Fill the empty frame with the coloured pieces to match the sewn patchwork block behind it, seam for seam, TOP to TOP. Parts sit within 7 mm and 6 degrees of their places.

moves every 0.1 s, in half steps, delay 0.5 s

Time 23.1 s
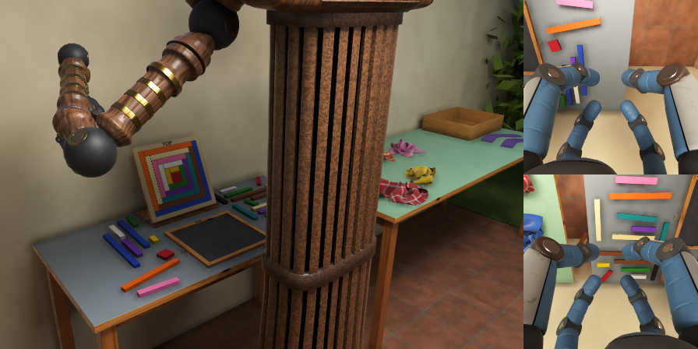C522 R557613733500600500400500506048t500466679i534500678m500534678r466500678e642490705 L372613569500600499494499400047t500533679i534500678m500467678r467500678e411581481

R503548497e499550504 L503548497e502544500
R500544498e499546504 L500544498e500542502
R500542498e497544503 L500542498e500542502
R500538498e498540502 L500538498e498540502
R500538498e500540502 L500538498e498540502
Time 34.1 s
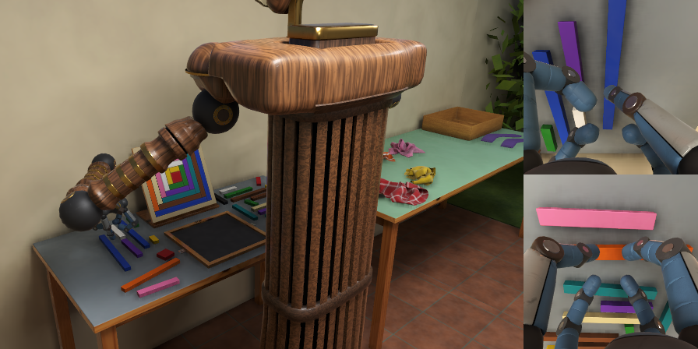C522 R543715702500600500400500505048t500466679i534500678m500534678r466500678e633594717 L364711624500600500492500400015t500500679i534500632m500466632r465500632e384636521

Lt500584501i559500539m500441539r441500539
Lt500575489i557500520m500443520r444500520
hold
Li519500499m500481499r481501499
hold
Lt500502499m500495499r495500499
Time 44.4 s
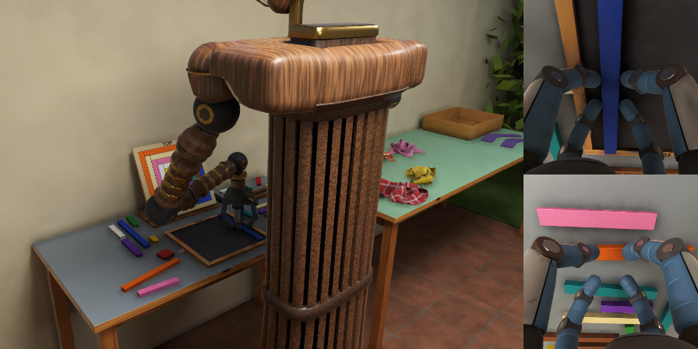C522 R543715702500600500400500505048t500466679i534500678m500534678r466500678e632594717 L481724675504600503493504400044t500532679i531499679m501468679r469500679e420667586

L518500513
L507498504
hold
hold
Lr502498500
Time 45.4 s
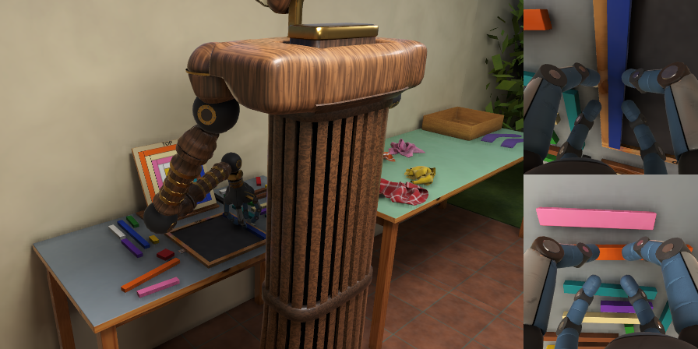C522 R543715702500600500400500505048t500466679i534500678m500534678r466500678e632594717 L486721680518597516494517402047t500534679i533500679m501467679r466502679e422669580

L462470485489500512500t500501500r499501500
L426490475495500506500r499501500e463486478
L404498466497500503500e455488454
L399498463497500503500e456488450
L399498466496500504500e456484453
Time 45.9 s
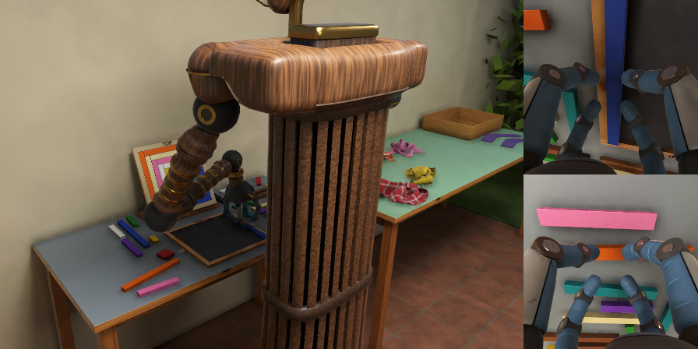C522 R543715702500600500400500505048t500466679i534500678m500534678r466500678e633594717 L485718680515598513494514401047t500533679i533500679m501467679r467499679e421668583

L399500469496500504500e458482457
L400500468496502504500e459480456
L399498466496502504500e461478457
L400498465496500504500e462476458
L400498465496500504500
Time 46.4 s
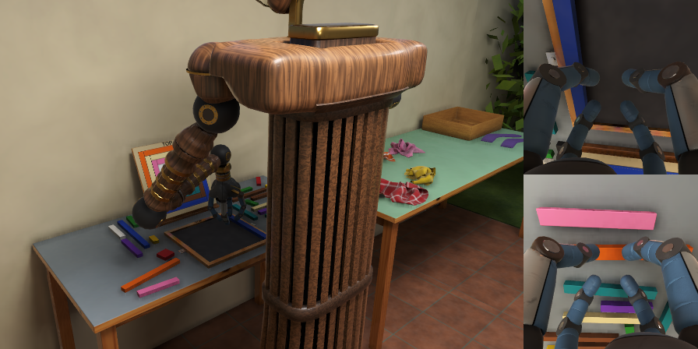C522 R543715702500600500400500505048t500466679i534500678m500534678r466500678e633594717 L466715673508599508493508401048t500534679i534500679m501466679r467500679e412664577

L399498466496500504500
L399498466496500504500
L399500466495500506500
L399500466495500506500
L399498469496500504500e467468471
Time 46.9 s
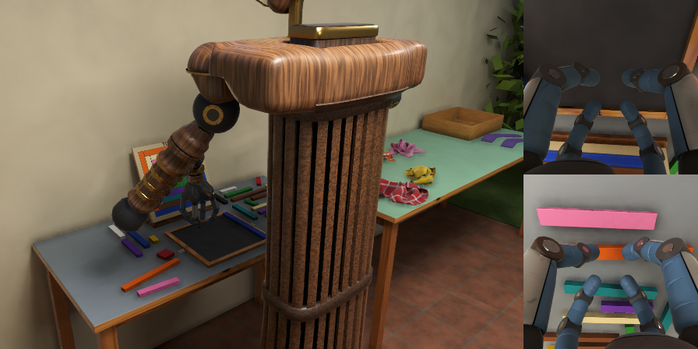C522 R543715702500600500400500505048t500466679i534500678m500534678r466500678e633594717 L438715665505600505492505400048t500534679i534500679m501466679r467500679e401659564

L399498472497500503500e469466475
L397498481496500504500
L396498496
L402498517497500503500
L411498534499500504500
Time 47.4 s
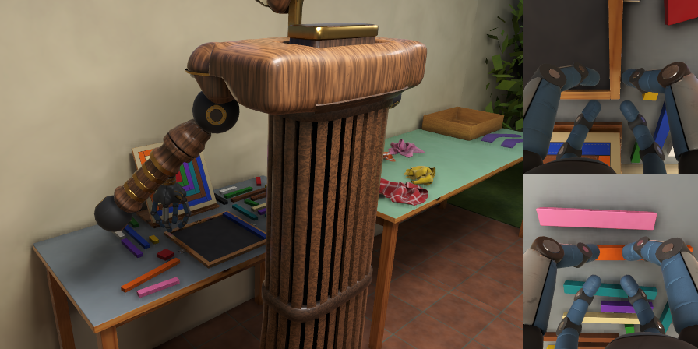C522 R543715702500600500400500505048t500466679i534500678m500534678r466500678e633594717 L411715656501600501491501400048t500534679i534500679m501466679r467500679e393653552

L436498539499502504500
L459498534e484478542
L484498518500500503500
hold
hold
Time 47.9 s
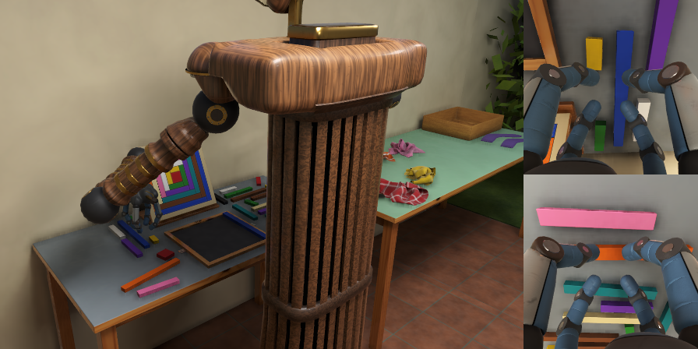C522 R543715702500600500400500505048t500466679i534500678m500534678r466500678e633594717 L382715654498600498491498400048t500534679i534500679m501466679r467500679e385644551

L500500497
L500504497
L500524497
L500544497
L501544499
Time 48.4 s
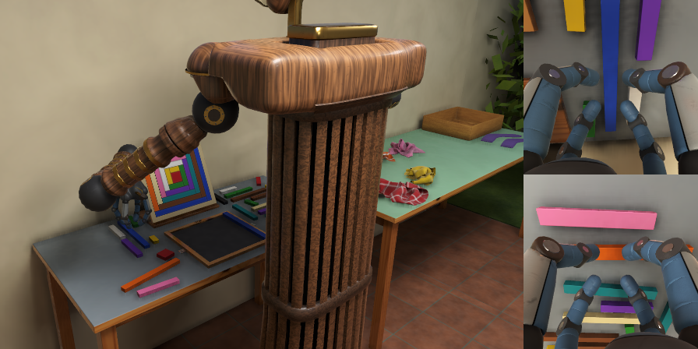C522 R543715702500600500400500505048t500466679i534500678m500534678r466500678e633594716 L372715661497600496491496401048t500534679i534500679m501466679r466500679e382640559

L501534499
L507522501
L510514504t500497500i497500500m499503500r503500500
L507508504t500495500i495500500m499505500r502500500
Lt500495500i495500500r500501500
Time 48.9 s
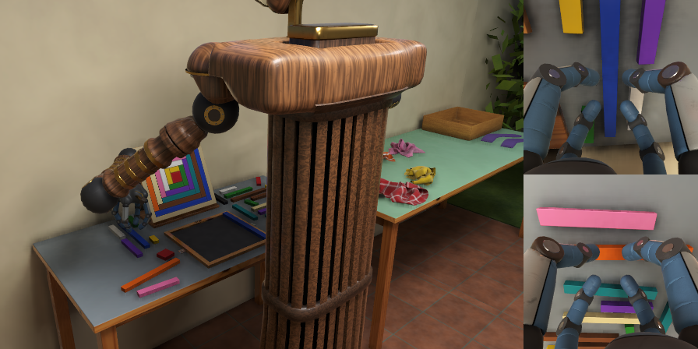C522 R543715702500600500400500505048t500466679i534500678m500534678r466500678e633594716 L372720660496600496491496400048t500534679i534500679m501466679r466500679e383642559

Lt500499499i498500499m500502499r502500499
Lt500496498i494500497m500506497r507500497
L500500497r508500497
hold
Li497501499r504499499
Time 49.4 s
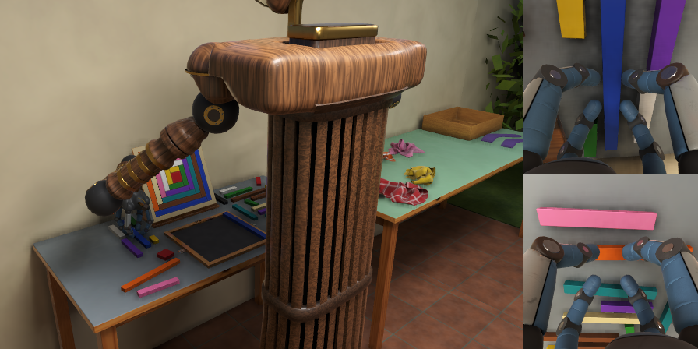C522 R543715702500600500400500505048t500466679i534500678m500534678r466500678e633594716 L374726662496600497491496400043t500532679i531500679m500469679r468500679e385644560

L501490499
L501480499i497502499
L500466497e489484501
L502456494500498500500e487482497
L517450478500488500500e495496479
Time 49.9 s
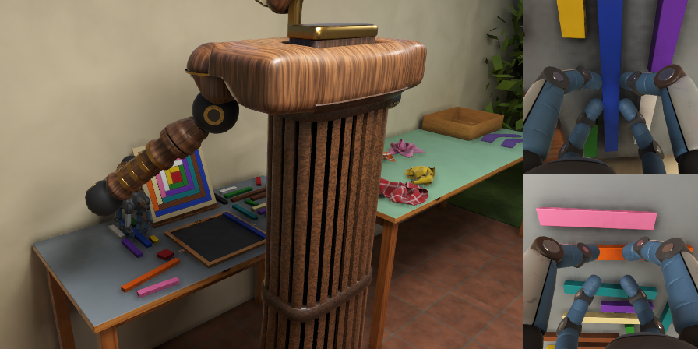C522 R543715702500600500400500505048t500466679i534500678m500534678r466500678e633594716 L374726662496600497491496400036t500528678i527499678m501473677r472501677e385644560

L536456457501476499500e508514461
L558474444501468499500e523532451
L573492442500464500500e537542453
L584502454500464500500i497503499m498503499r503497499e545548465
L586502467501462499500e548548479
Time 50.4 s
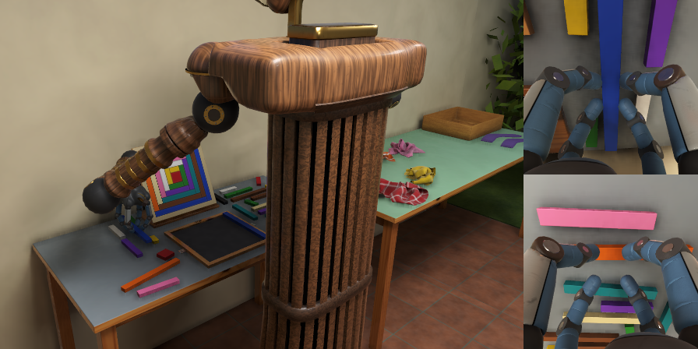C522 R543715702500600500400500505048t500466679i534500678m500534678r466500678e633594716 L374720661496600497491496400036t500528678i528499678m501473677r472501678e384642560

L585504477500462497500e539540489
L583504482499462499500e515516498
L580504485499464499500e497496503
L579502487500464497500e502502504
L579502487500462497500e503504505
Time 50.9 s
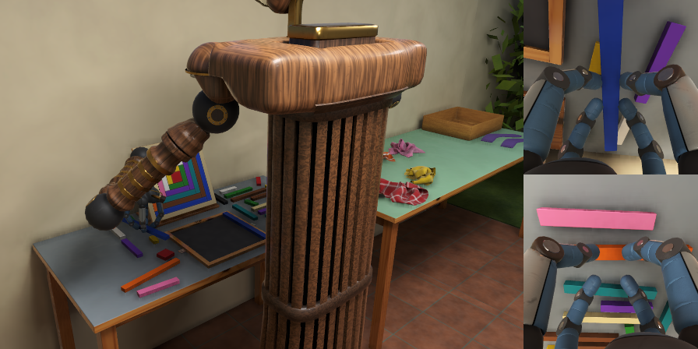C522 R543715702500600500400500505048t500466679i534500678m500534678r466500678e633594716 L390714649497600498520498402036t500528678i528500678m501473677r472501678e391650547

L579502487499462499500e496498510
L577502486500464500500e501500511
L577502486501464499500e505504510
L579502487500464497500e499500516
L580502485500462497500e497498521
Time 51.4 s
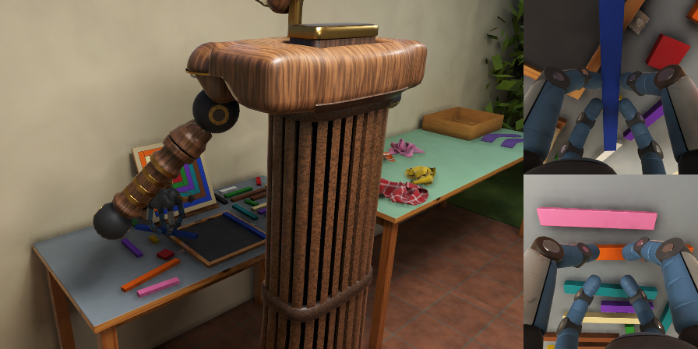C522 R543715702500600500400500505048t500466679i534500678m500534678r466500678e633594717 L412715645498600497553498415036t500528678i528500678m501472678r472500678e396655544

L580502485499462499500e507508522
L583502485499464499500i497503499m497504498e513512525
L587502486500464497500e510510531
L591502485500464497500e516516530
L594502485499464499500e523520534
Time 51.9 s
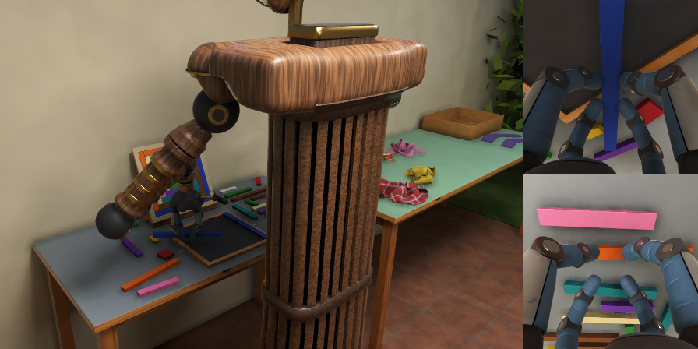C522 R543715702500600500400500505048t500466679i534500678m500534678r466500678e633594717 L434716642500600497579498439036t500528678i528500678m501472678r472500678e396656547

L595502483499464499500e526518537
L579502487501472499500e518510534
L555502490501482499500e505502531
L528500493e498498520
Le499498507
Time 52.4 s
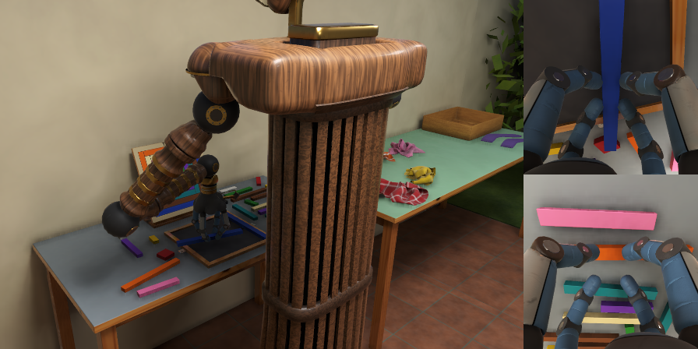C522 R543715702500600500400500505048t500466679i534500678m500534678r466500678e633594717 L457717638502600497595497470036t500528678i528500678m501473677r472500678e399659554

hold
hold
hold
hold
R500512497 L501504501498496506500e503498521
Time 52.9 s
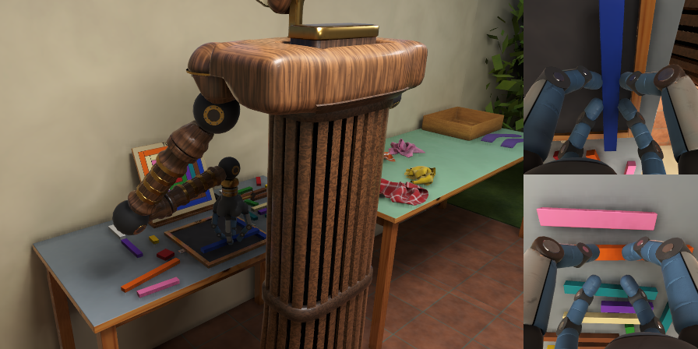C522 R543715702500600500400500505048t500466679i534500678m500534678r466500678e633594717 L475717636503600497600497491036t500528678i528500678m501473677r472500678e403661563

R498524496501500501500 L503510503496494510500e502494540
R498526496 L503516503496498510500e498490538
R500524497 L500520500496500507500e495490530
R500518497 L503514500e497496519
R498514496 L504508501t500498499i498502499m497503499r503498499
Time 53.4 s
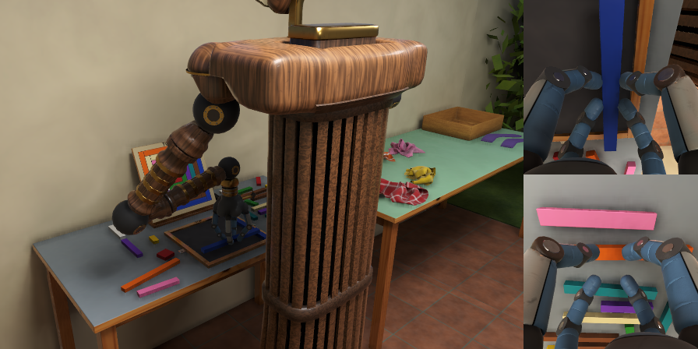C522 R543715702500600500400500505048t500466679i534500678m500534678r466500678e633594717 L475717636503600497600497492036t500528678i528500678m501473677r472500678e403661562

R500510497 L504506501503500497500t500499500i499501500m499501500r501499500
R500510497 L503508500505500494500t500501500i501500500m500499500r499500500
R499508499 L500510497508500491500t500502500i502500500m500499500r499500500
R497506500 L497510495508500491500t500502500i502501500m500498500r498500500
R497504500 Lt500502500i502501500m500498500
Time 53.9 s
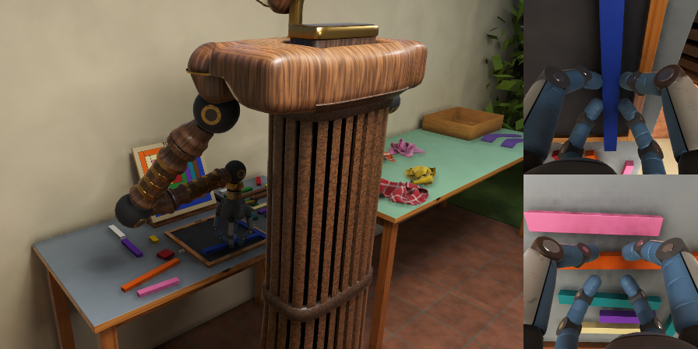C522 R543722702500600500400500505048t500466679i534500678m500534678r466500678e632599716 L476722637496600493600503494036t500528678i528500678m501473677r472500678e402659571

R497502500 L498500496500500497500t500501500
R499502501 L497492500491500492500i501500500
R497502503 L496488502481500486500i501500500
R497502500 L500488497478500483500t500501500i501500500r499500500
R497502500 L505490491479500481500i502500500m499498500r498500500
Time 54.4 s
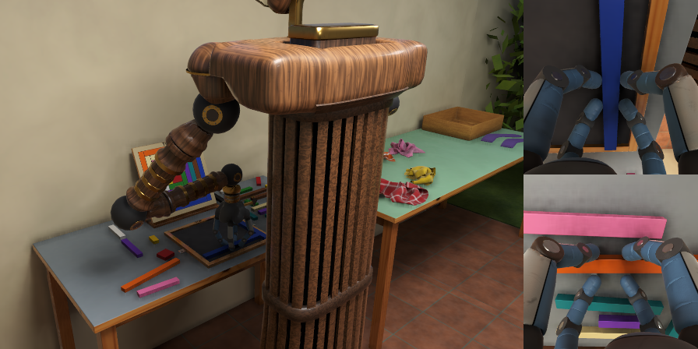C522 R543725702500600500400500505048t500466679i534500678m500534678r466500678e631601716 L476724637502600498600498494040t500531678i530500678m501471678r470500678e401659566

L516494479487500488500m499498501
R499500499t500503500i498500500m500498500r502500500 L525498469e504504496
R500500497t500505500i496500500m500496500r504500500 L522500472
R500500497t500505500 L514500481
R500500497t500504500i496500500m500496500r504500500 L506500490
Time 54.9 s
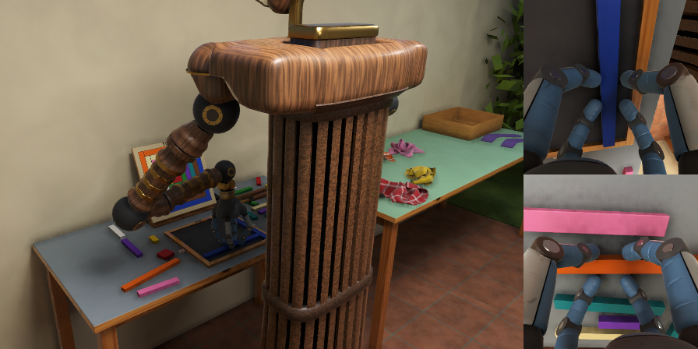C522 R542726703500600500400500505048t500466679i534500678m500534678r466500678e630602716 L476722636513598485599486494043t500532678i531500678m501469678r469500678e402660566

Rt500502500i499500500m500499500r501500500 L504500493
Rt500504498i495500498m500495498r505500498 Li499501500m498502499
Li499502500
Rt500504498i495500498m500495498r506499498 Li498502500m497502499
Lm497503499
